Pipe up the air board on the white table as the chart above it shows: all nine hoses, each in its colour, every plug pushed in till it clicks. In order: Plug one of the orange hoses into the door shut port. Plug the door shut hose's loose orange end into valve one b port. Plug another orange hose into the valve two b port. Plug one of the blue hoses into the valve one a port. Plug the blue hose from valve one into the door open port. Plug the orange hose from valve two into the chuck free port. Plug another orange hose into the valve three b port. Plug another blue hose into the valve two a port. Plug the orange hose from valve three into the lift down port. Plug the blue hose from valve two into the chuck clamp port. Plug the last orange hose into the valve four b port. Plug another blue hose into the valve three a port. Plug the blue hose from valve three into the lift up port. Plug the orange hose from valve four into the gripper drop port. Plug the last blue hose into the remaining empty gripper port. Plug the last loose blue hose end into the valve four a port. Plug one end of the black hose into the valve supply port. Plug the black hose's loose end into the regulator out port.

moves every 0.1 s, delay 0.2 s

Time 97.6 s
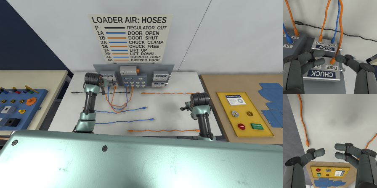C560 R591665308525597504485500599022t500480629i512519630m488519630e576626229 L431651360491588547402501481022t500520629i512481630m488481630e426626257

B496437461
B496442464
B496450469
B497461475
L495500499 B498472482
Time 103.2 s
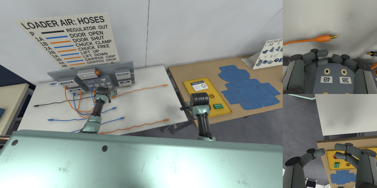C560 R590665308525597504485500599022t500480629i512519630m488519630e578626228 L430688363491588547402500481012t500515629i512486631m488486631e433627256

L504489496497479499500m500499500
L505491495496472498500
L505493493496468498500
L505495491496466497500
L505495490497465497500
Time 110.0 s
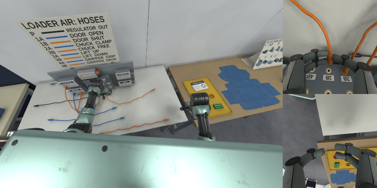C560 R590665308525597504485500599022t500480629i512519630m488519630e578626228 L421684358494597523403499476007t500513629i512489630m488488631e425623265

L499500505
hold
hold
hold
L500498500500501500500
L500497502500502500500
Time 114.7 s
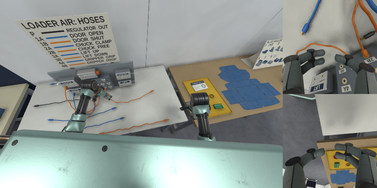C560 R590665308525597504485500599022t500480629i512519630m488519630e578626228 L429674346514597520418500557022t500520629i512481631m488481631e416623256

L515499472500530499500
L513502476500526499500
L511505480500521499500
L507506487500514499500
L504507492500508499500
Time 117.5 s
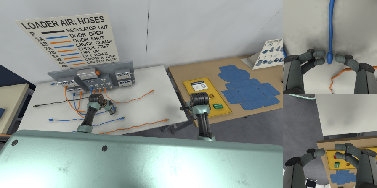C560 R590665308525597504485500599022t500480629i512519630m488519630e578626229 L439695328523597509464500593021t500519629i512482629m488481631e423626244

Li500504501m500505500
Lt500502500m500505500
Lt500498498i500501500m500503498
Lt500490493i500506497m500507495
Lt500483488i500510494m500511492
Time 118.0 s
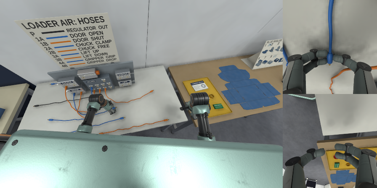C560 R590665309525597504485500599022t500480629i512519630m488519630e578626229 L439695328523597509464499593011t500515630i512488630m488488631e423626244

Lt500482488i500512493m500513492
L499499499i500513494m500515492
L499493499i500514493m500516491
L498486499500498500500t500484490i500513494m500515492
L492477503500490500500t500486492i500510495m500512494
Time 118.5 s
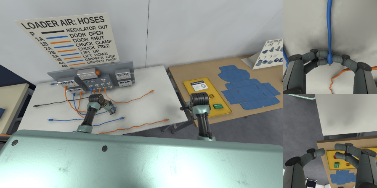C560 R590665308525597504485500599022t500480629i512519630m488519630e578626228 L439695328523597509464500593008t500513628i512489629m488488630e423626244

L485471508500480500500t500487492
L478469516500472500500
L474471523500467501500t500486491i500511494m500513493
L472472530500465501500t500484489i500513493m500515492
L472473535500465501500t500482488i500514492m500516491
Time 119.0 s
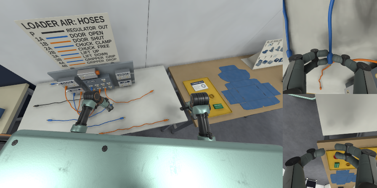C560 R590665308525597504485500599022t500480629i512519630m488519630e578626228 L434684331520597515442499581007t500513629i512489630m488488631e416624243

L472476534500465501500t500482487i500515492m500517490
L473481530500465500500t500483488i500514492m500516491
L472488523500465500500t500486491i500511494m500513493
L474494517500466500500
L477499514500470500500
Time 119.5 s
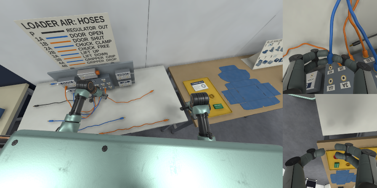C560 R590665308525597504485500599022t500480629i512519630m488519630e578626228 L419672348506597523405499532007t500513629i512489630m488489631e410621255

L480502513500475499500
L487503513500484499500
L493502511
L498500507
L500499502501500501500
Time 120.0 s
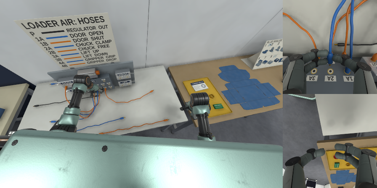C560 R590665308525597504485500599022t500480629i512519630m488519630e578626228 L408672357497597523401500484007t500513629i512489630m488489631e409618264

hold
hold
hold
L500498500499501500500
L500496502498502499500
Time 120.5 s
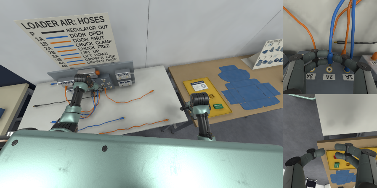C560 R590665308525597504485500599022t500480629i512519630m488519630e578626228 L407672359496597523401500483007t500513629i512489630m488489631e410618265

L500495504498503499500
L499495505498503500500
L499497504
L500498504
L500498505
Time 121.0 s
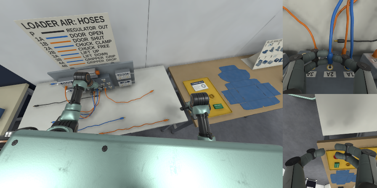C560 R590665308525597504485500599022t500480629i512519630m488519630e578626228 L407671360497598521401500486007t500513629i512489630m488489631e410617268

L499498505
L499498505
L499498505
L499498506t500484490i500512493m500514492
L499497508t500483488i500514492m500516491
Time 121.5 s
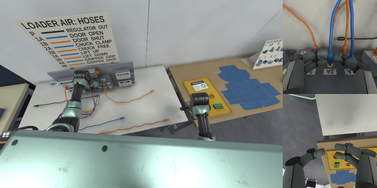C560 R590665308525597504485500599022t500480629i512519630m488519630e578626228 L406671363497598520401500487007t500513629i512489630m488489631e411616271

L498497509t500481487i500515491m500517490
L498497509
L498496510501500500500
L498496511
L497495513
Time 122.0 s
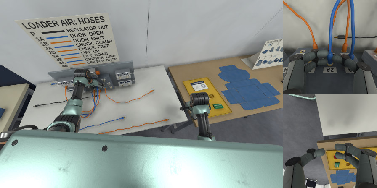C560 R590665309525597504485500599022t500480629i512519630m488519630e578626229 L406671365497598519401500487007t500513629i512489630m488489631e412616275

L497495515
hold
hold
hold
hold
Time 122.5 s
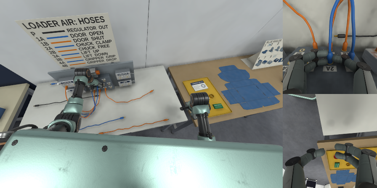C560 R590665309525597504485500599022t500480629i512519630m488519630e578626230 L405671367498598519401500487007t500513630i512489630m488488631e413615278

L499495509t500483488i500514492m500516491
R500501501 L499495506t500491493i500507495m500508494
R501503501 L499495504t500502499i500497499m500497498
R502504500 L500495503t500507501i500492501m500493500
R502504498500499500500 Lt500508501i500492501m500492500
R502505497500498500500 L500496501t500507501i500493501m500491501
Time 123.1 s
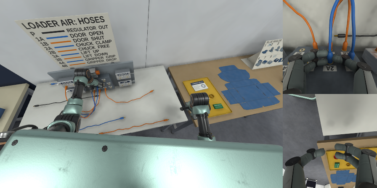C560 R590666308525597504485500599022t500480629i512519630m488519630e578626229 L406670366497598520401500487010t500514629i512487630m488488630e412615275

R503506497500497500500 L501490498t500503500i500497500m500492501
R504507497500497500500 L502484494500499500500i500500499m500493501
R504509496500496500500 L503480486499494500500i500501500m500496501
R504510495500496500500 L506479477498487499500t500499500i500501500m500501501
R504510495500496500500 L509483469497478499500m500503500
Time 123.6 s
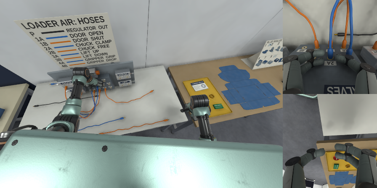C560 R592669307525597505480500598022t500480629i512519630m488519630e580625226 L406666365497598520401500486025t500521630i512480630m488478630e411615274

R505510495500496500500 L511489464496470498500
R505510496500496500500 L513494462495466497500
R504509497500496500500 L513495462495465497500
R503508498500496501500 L513496461495465497500m500501500
R502506497500497501500 L512495460496465496500
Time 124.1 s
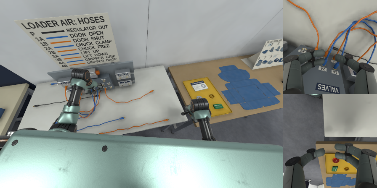C560 R594675305524597506473501596022t500480629i512519630m488519630e582624223 L411660348493599512418501443022t500520630i512481631m488480631e409618265

R502505497501498500500 L512495460497465495500
R502504497 L512495461497465495500
R502504498500499500500 L511496463497469496500
R502503498 L510496467498475496500
R501502499 L508496474499484497500
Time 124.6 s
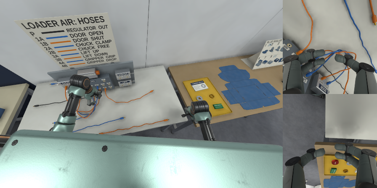C560 R595678305524597508469500595022t500480629i512519630m488519630e584624221 L417658328496600502467501406022t500520630i512481631m488481631e405619253

L506497482500492498500
L503498491500497499500
hold
hold
L500499499
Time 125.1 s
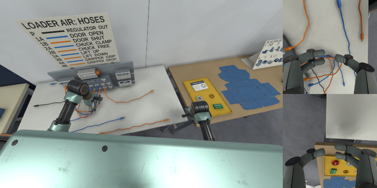C560 R595679305523597507469500595022t500480629i512519630m488519630e584623221 L420656319499600501487501401022t500520630i512481631m488481631e400617244

hold
B500507504
B501519511
B501533519
B501545526
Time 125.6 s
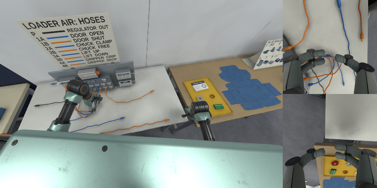C560 R594680304523597507469500595022t500480629i512519630m488519630e583623220 L420656318498600501487500401022t500520630i512481631m488481631e399617244

B500555532
B501561536
B501565539
B500566539
B500562537
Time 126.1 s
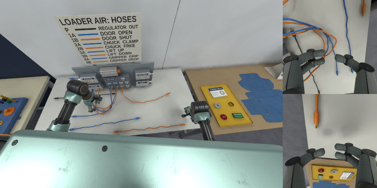C560 R595679304523597507469500595022t500480629i512519630m488519630e587624219 L420656318499600500487500401022t500520630i512481631m488481631e403616245

B500555533
B501548529
B501535521
B501522513
hold
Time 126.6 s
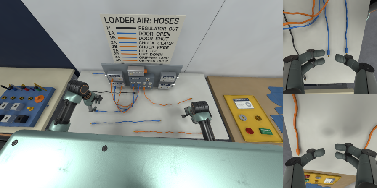C560 R596679304524597507469501595022t500480629i512519630m488519630e587623219 L421657318499600500487500401022t500520630i512481631m488481631e403617244

hold
hold
hold
hold
hold
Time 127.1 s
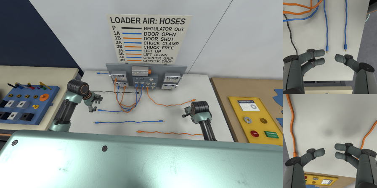C560 R595680304523597507469500595022t500480629i512519630m488519630e583623221 L420656318499600501487500401022t500520630i512481631m488481631e399617244

hold
hold
hold
R504499504
R507498512
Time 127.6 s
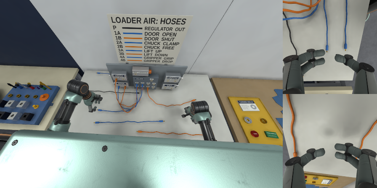C560 R595679304523597507469500595022t500480629i512519630m488519630e584623221 L420656318499600500487500401022t500520630i512481631m488481631e400617244

R514496524
R520495533
R527495544
R529495549
R531494551
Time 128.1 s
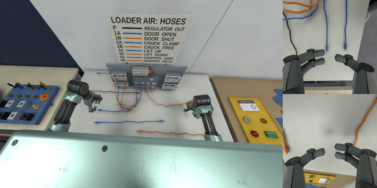C560 R602678316523597507469501595022t500480629i512519630m488519630e587624230 L420656318499600500487500401022t500520630i512481631m488481631e400617244

R529493549
R525495542
R520498534501499500500
R513503522
R506506510
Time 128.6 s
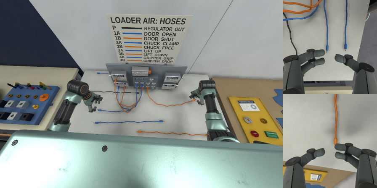C560 R617676341523597507469501595022t500480629i512519630m488519630e591619256 L420656318499600500487500401022t500520630i512481631m488481631e399617243

R502505502
hold
hold
hold
R500504500
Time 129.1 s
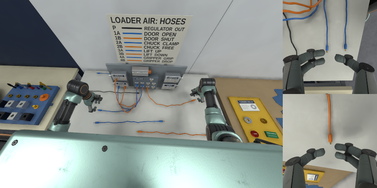C560 R619678345523597508468500595022t500480629i512519630m488519630e590617263 L420656318499600501487500401022t500520630i512481631m488481631e399617243

R500509500
R500518500
R500523500501499499500
R500526500
R500524500
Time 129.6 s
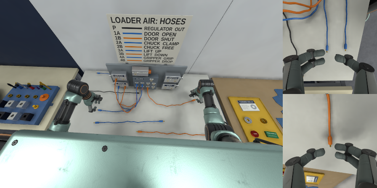C560 R619684345523597508468500595022t500480629i512519630m488519630e589617263 L420656318499600500487500401022t500520630i512481631m488481631e399617243

R500520499
R500515499
R500510499
R500505499
hold
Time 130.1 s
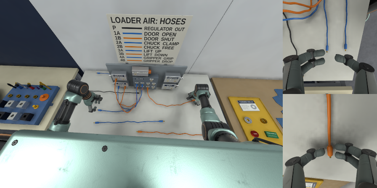C560 R619695346524597508467500595022t500480629i512519630m488519630e587617266 L420656318499600500487500401022t500520630i512481631m488481631e399617243

hold
R498501498t500503500i500497501m500496500
R497501498t500504500i500496501m500495500
Rt500504500i500496501m500495500
R499501498t500504500i500496501m500495500
Rt500503500i500496501m500495500
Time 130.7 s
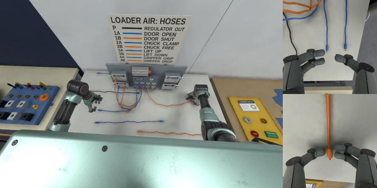C560 R619695346524597509467499595017t500482630i512516629m488517631e586617266 L420656318499600500487500401022t500520630i512481631m488481631e399617243

Rt500503500i500496501m500495500
Rt500498500i500496501m500501500
Ri500496501m500501500
Rt500504498i500499500m500497499
Rt500512493i500494496m500490495
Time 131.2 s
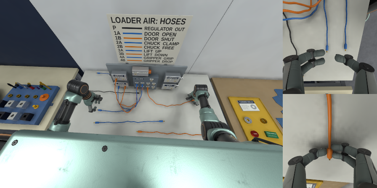C560 R619695346524597509467499595010t500485630i512511630m488512631e586617266 L420656318499600500487500401022t500520630i512481631m488481631e400617244

Rt500518488i500489493m500485491
R501500498t500519487i500487492m500484490
R500494498
R498487498500498500500
R488479500502492501500t500515490i500489494m500485492
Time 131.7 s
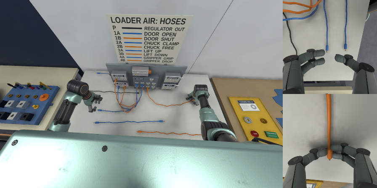C560 R619695346524597509467499595007t500487629i512509629m488512630e586617266 L420656318499600500487500401022t500520630i512481631m488481631e400617243

R475477501503485502500t500513492i500491495m500487493
R458479503505476504500
R446485505506469505500t500515490i500489494m500485492
R441490506506467506500t500517489i500487493m500484491
R441494507505468506500t500518487i500486492m500483490
